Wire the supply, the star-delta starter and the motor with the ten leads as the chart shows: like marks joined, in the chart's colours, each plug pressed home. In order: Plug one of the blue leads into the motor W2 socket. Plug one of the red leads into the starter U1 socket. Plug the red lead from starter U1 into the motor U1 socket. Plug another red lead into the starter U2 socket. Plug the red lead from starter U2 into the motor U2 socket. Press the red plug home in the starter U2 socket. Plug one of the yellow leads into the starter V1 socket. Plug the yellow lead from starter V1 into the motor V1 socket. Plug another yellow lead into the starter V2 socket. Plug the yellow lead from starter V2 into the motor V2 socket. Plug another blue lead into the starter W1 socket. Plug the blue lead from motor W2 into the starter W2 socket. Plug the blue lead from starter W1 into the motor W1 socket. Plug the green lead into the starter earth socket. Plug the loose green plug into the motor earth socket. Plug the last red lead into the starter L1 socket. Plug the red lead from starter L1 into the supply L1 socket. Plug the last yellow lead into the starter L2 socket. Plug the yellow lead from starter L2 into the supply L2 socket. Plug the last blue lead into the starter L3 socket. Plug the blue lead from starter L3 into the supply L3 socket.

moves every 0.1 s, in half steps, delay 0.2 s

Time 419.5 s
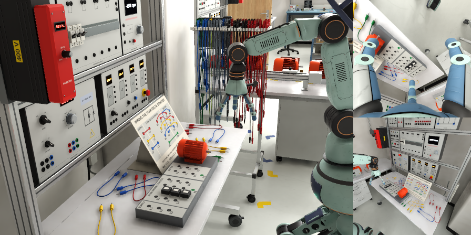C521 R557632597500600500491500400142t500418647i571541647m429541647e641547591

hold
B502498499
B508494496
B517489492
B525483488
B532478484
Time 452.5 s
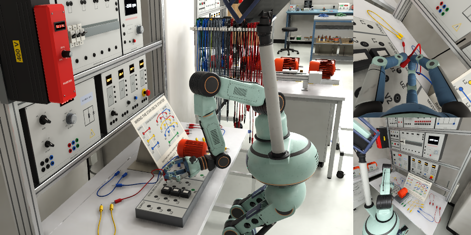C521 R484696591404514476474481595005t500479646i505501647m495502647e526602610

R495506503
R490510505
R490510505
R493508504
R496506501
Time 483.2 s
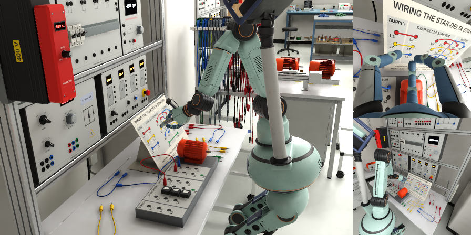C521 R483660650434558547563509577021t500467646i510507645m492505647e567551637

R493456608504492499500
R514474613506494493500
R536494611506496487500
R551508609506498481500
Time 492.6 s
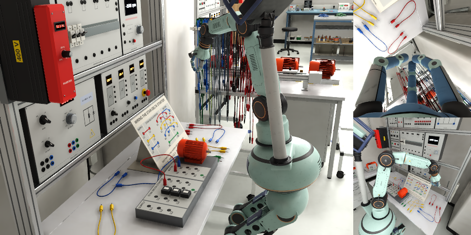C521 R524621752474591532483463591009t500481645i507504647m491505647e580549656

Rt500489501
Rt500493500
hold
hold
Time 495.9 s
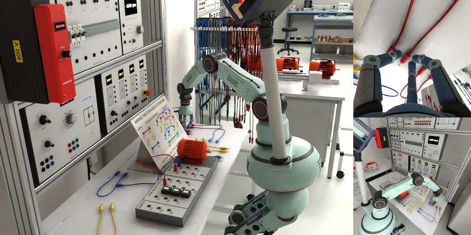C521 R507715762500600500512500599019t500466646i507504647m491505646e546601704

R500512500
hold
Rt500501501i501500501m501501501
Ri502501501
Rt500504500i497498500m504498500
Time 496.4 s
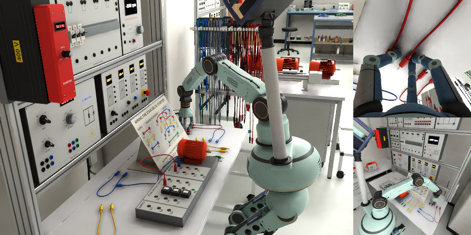C521 R507718763500600500512500599018t500466647i506504646m491505646e546603705

Rt500506500
Rm504497500
Rt500505500m504498500
R501512498t500505500
Rt500505500
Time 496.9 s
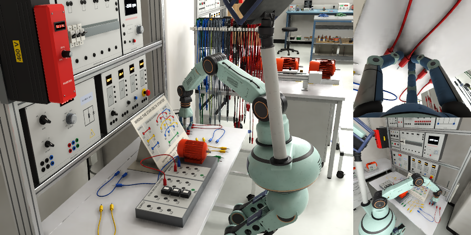C521 R507718763500600500512500599012t500472647i506502647m493503647e546603705

Rt500506500
R499510496t500502499i495499498m505499498
R501506496t500506497i490496494m510495494
R501504498t500509496i485493491m515492491
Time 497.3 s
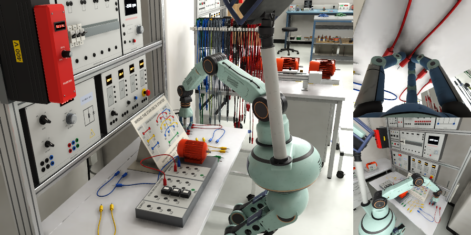C521 R507717763500600501512499599009t500476647i506502647m494503647e546603705

R501498498t500510496i484492490m515492490
R499492498m515492490
R498484499
R500476500
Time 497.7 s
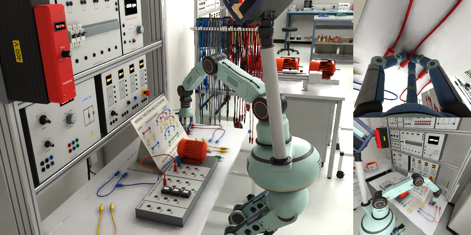C521 R507717762500600500512500599007t500478646i505501647m494502647e546603705

R502470501
R500466500
R500470500
R500482500
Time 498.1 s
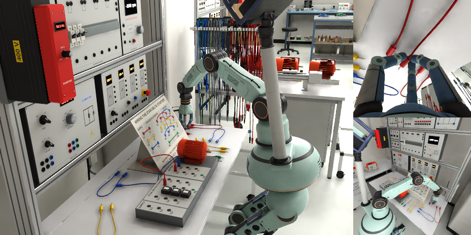C521 R507712762500600500512500599007t500478646i505501647m494502647e547600704

hold
hold
hold
R501462502500498500500t500515493i479490485m521489485
R501420502500496500500t500517492i476489482m524487482
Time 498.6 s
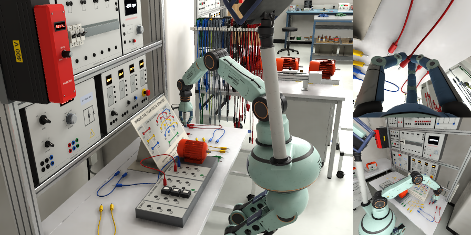C521 R507708762500600500512500599007t500478646i505501647m494502647e547597703

R501384502500496500500
R502362501500496500500
R509346490505494504500
R521344477510494507500
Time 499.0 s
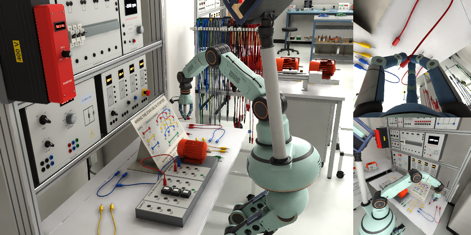C521 R507693763500600500510500600006t500479646i505501646m495502647e550589699

R540340456517494513500
R556340437524494518500
R562338433530494519500
R558340438533492522500
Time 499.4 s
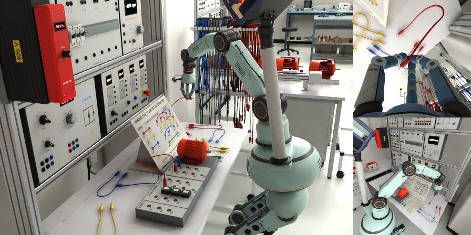C521 R513655757491599511505489599005t500479645i505501646m495502647e566561677

R539342460533492522500
R523344480528494517500
R513344483518494510500t500513494i479490485m521489485
R511344476508492502500t500515493i477489483m523488483
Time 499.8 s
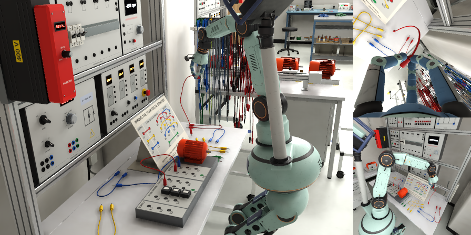C521 R523624746475592531504468595005t500479645i505501646m495502647e581548653

R509344463497492495500t500516492i476489482m524487482
R504350451488492490500
R498378437483492487500
R493410425481490486500t500516493
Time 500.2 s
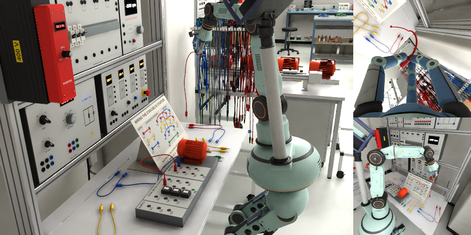C521 R526589741470588537500461592005t500479645i505501646m495502647e586546643

R489444411479490485500
R483476397479490485500
R477492382479490485500
R472498371479490485500
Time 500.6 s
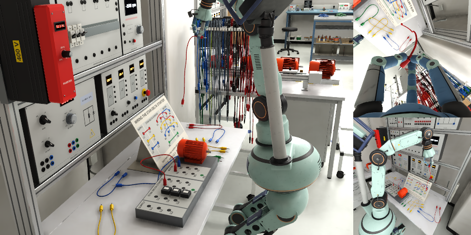C521 R526568724477594524490474596005t500479645i505501646m495502647e585546645

R463500364481490486500
R452500359484490489500
R444498358487490494500
R440500357492490500500
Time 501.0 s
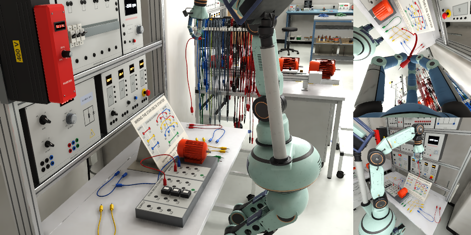C521 R519567692487599509480489597005t500479645i505501646m495502647e589545641

R435502360493490508500
R432500363494490515500
R425500367494490521500
R417504371493490523500
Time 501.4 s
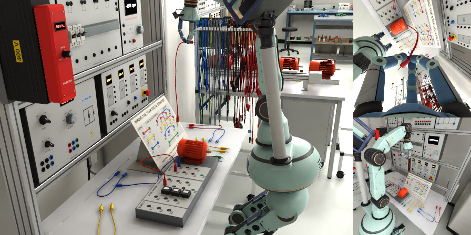C521 R507566661485599504473492596005t500479645i505501646m495502647e590545643

R411504378491490524500
R404504382489490524500
R401512391489490524500
R395526396491490524500
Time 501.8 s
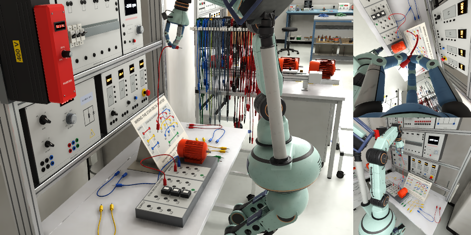C521 R491566637471596500468491594005t500479645i505501646m495502647e586546643

R400548408491490524500
R405572420491490524500
R413596434493492523500
R418614444494492521500
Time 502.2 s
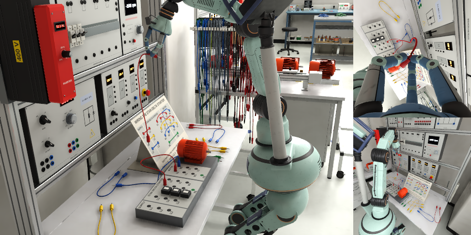C521 R467573612455589490462491592005t500479645i505501646m495502647e574549639

R430620454496492513500
R442620462498494508500
R455616470499496504500
R465614477499496502500
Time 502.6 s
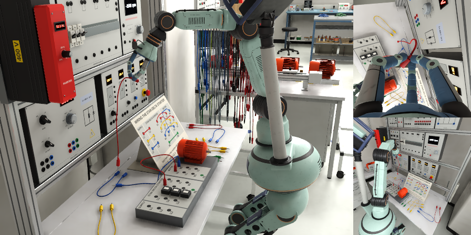C521 R451597601446583485459489590005t500479645i505501646m495502647e566551636

R479600485
R490580493500498500500
R497552497
R498528499t500513494i479490485m521489485
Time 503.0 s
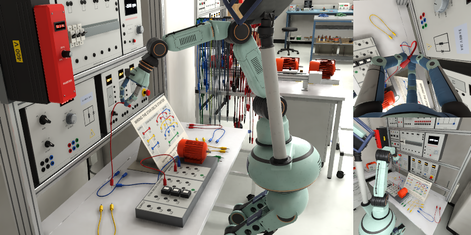C521 R445617597445582484457489590005t500479645i505501646m495502647e561554635

R500512500t500510496i482492489m518491488
hold
Ri482492488
Rm518490488
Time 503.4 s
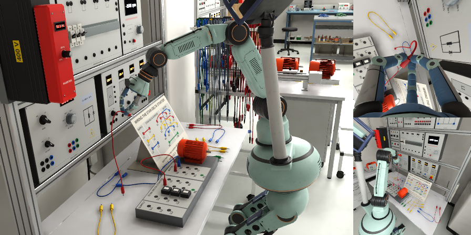C521 R445625596445582483456489589006t500479645i505501647m495502647e559555634

R502502501498500501500
R512512503489504503500t500511495
R525524507475510505500
R545544511462522509500
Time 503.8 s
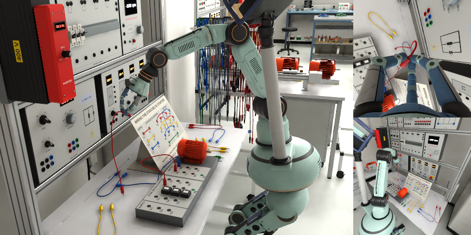C521 R445625596445581482457491590006t500479646i505501647m494502647e560554635

R566562511456532516500
R578572511462538522500
R586576507474540526500t500513495i480490486m520489486
R585576494482540524500t500515493i478489483m523488483
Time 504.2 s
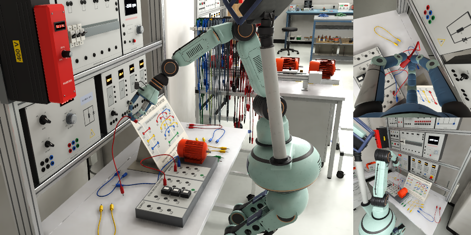C521 R454634598436571472470511595006t500479646i505501647m494502647e568551638

R585576488489544522500t500516492i476488481m524487481
R584578485507548519500
R580580482526548516500
R574588482544542519500i476488482
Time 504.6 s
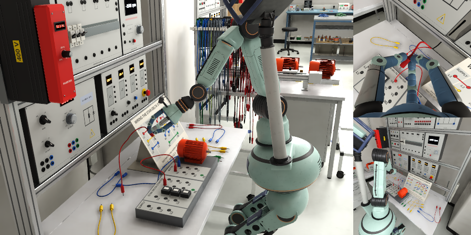C521 R474652598416553489502523597005t500479645i505501647m495502647e569551633

R567594486555532527500
R554596493555520533500
R540598499550510536500
R514602508534504525500
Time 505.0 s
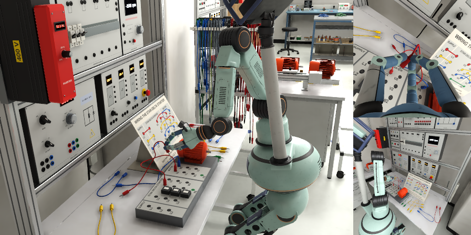C521 R490670597410534528528494596005t500479645i505501647m495502647e550570600

R487604515514500510500
R471582519t500512495i480491486m520489486
R468552516i481491487m519490487
R479524508t500513494i479490485m521488485
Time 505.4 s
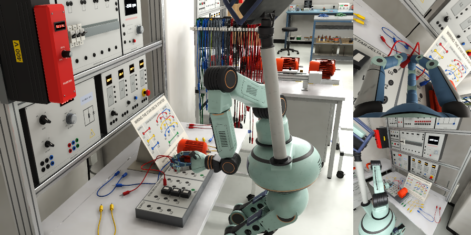C521 R491691600408514535532480592005t500479645i505501647m495502647e535598585

R491510503m521489485
Rt500511495i482492488m518490487
hold
hold
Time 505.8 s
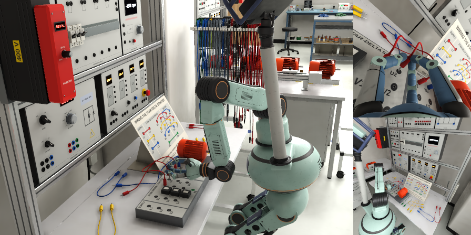C521 R487696601407514535532480593005t500479646i505501647m494502647e532602586

hold
R500504506
R499510510
R497510510
R496508507
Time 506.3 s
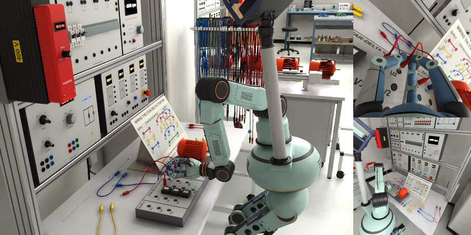C521 R487696602407514535532480593006t500479646i505501647m494502647e532602586

R496506505
R499504502
R500504500
R500504500
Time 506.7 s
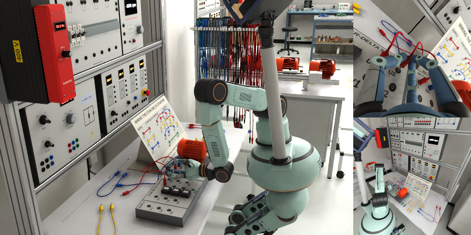C521 R486698603407514535532480593006t500479646i505501647m494502647e530604587

hold
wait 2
R502502501t500515493i478489483m523488483
R502504499t500516493i476489482m524487482
R502502499
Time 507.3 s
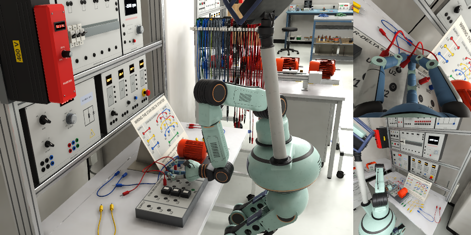C521 R486699603407514535532480593006t500479646i505501647m494502647e530605587

R505500497
R507500498
R507502498
R507504498i476488482
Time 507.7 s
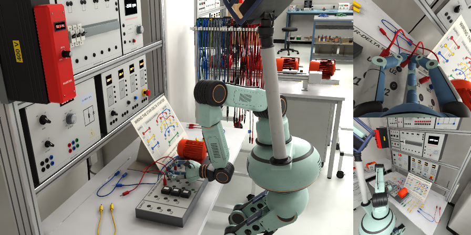C521 R487699603407514535532480593005t500479646i505501647m495502647e531605586

R507504498
R509504498
R507504498
R502504499496500493500t500518491i475488480m525487480
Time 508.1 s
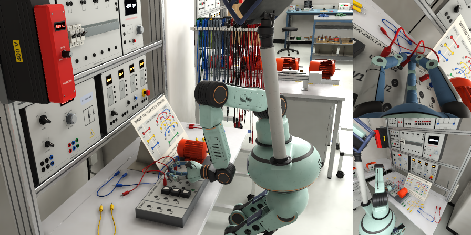C521 R488699603407514535532480593005t500479646i505500647m495502647e531606585

R500504500494500486500t500520490i472486477m528485477
Rt500522488i469485473m530484473
R500504500499500496500t500523487i468485472m531483472
hold
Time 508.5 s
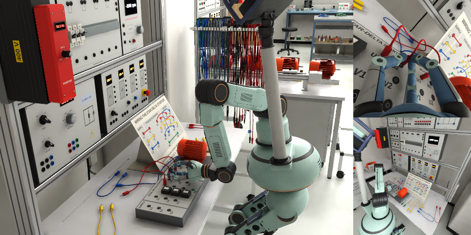C521 R489700603408519535531481593005t500479646i506500647m496502647e532603586

hold
Rt500525486i465483468m533482468
R500506500499500496500t500527484i463482464m535481464
R500510500497500489500t500528483i463482463
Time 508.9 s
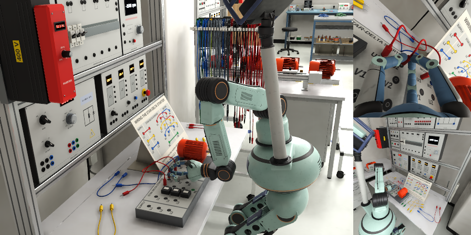C521 R489700603408520535531481593004t500480645i506500647m496502646e532602586

R498514501494500484500
R498516501496500486500
R500518500t500527484
R502516499499500496500m535480463
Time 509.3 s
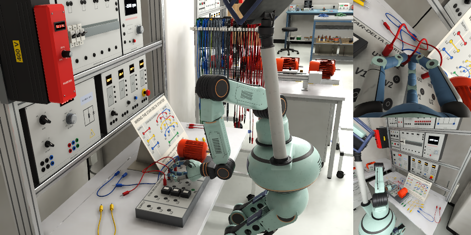C521 R489701603410527534530481594004t500481645i506501647m496502646e532599588

hold
R500510500
hold
hold
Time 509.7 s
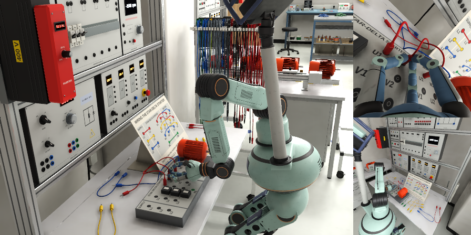C521 R489702603410528534530482594004t500482644i507502647m497503646e532599588

R502502499i462480462
R502496499
hold
hold
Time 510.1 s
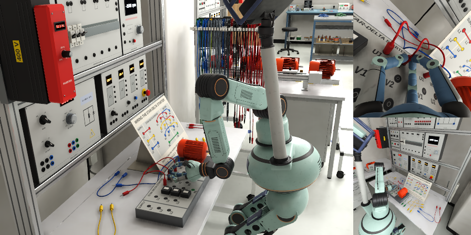C521 R489703603411529534530482594003t500482644i506502647m497503646e532599588

Rt500508495i476488482m522487482
Rt500484500i501503500m495502500
Rt500486498
Rt500486498
Rt500492501
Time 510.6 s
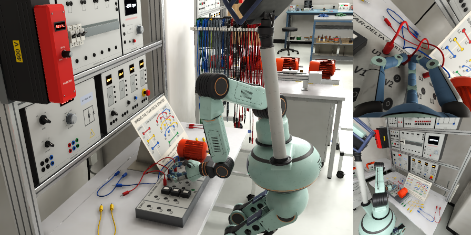C521 R489702603411529534530481594006t500479644i506501647m495502647e532599588

Rt500498503
Rt500502503i501499499
hold
Ri501499499
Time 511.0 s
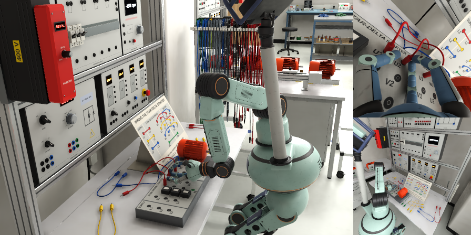C521 R489702603411529534529481594020t500465645i507504647m491504647e533598588

Rt500501500i501499499
hold
Ri500499500
Ri499499501
R509492498i499499502
R518484497i498499502
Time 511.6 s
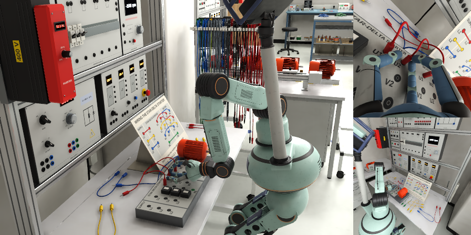C521 R489702603411529534530481594018t500468646i508504646m491504647e533598588

R528470492i499500501
R529458488t500499501i500501500
R522448488i500501499
R512440487
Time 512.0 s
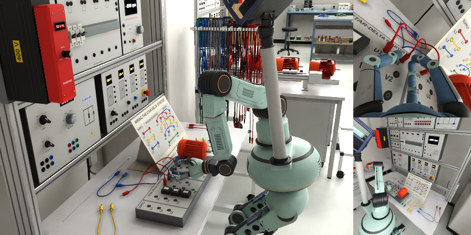C521 R493697601411529534529481594017t500468646i506503648m491504647e538592587

R496420478
R480400469501498498500
R470400468508482488500
R462414474516466475500
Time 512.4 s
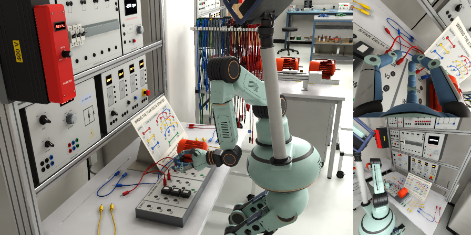C521 R495682597411530534529481594018t500467647i507504647m491504647e548575594

R448430485523452471500
R435442493529444473500
R429460502536442477500
R426476509543442482500
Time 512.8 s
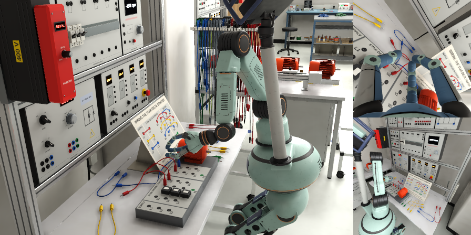C521 R487666592410540517504468595018t500467647i507504647m491505647e556561611

R429490514546444485500
R430498517548446487500
R434504518549448490500
R438508519551448490500
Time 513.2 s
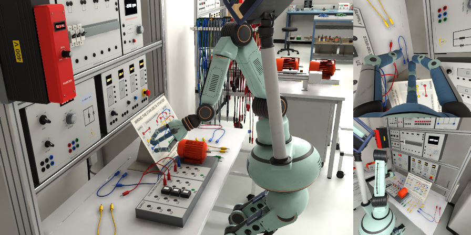C521 R471660592414551494461443572018t500467647i507504647m491505647e560555627

R438508519551448490500
R438508519551450490500
R441512516548448491500
R442514514546446493500
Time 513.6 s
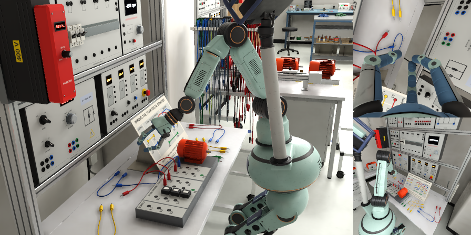C521 R456662596424563483435427519018t500467647i507504647m491505647e554558632

R442522512544444492500
R448530507542442492500
R458538502540440493500
R468544497535438494500
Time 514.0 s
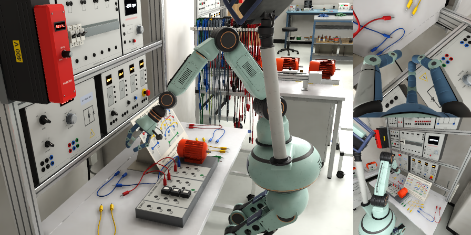C521 R445665599435573478433431472018t500467647i507504647m491505647e547562633

R478546491531436493500
R486548490529434492500
R493548488528434492500
R500548485528432492500
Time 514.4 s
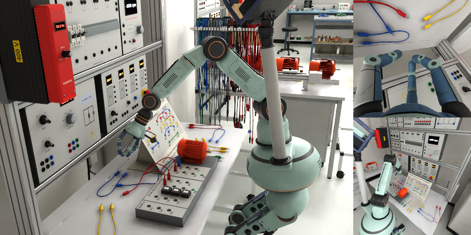C521 R438675598451583473455449427018t500467647i507504647m491505647e536572632

R505546485527432493500
R505544483527434493500
R505544483527434493500
R505544483529434494500
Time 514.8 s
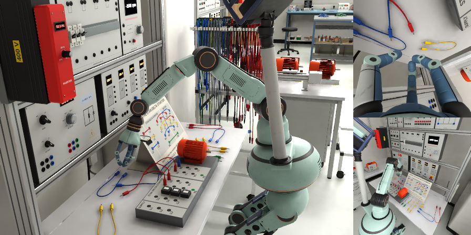C521 R438686595471591471497469405018t500467647i507504647m491505647e527582630

R507544483529434492500
R507544483529434492500
R505544483530434490500
R505544483528438490500
